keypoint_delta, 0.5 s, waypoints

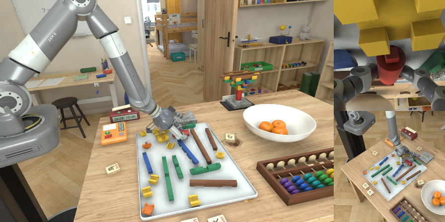R 38 522 792, 62 76 19, -18 -9 98, 29, tips 0 -27 176, 30 106 171, 0 25 178, -30 111 168. Base. Camera 552, -3 45 89, 100 7 0

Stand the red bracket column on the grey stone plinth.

R502457501494501519501500489t500508498i500496502m500489497r500487508 B500500500
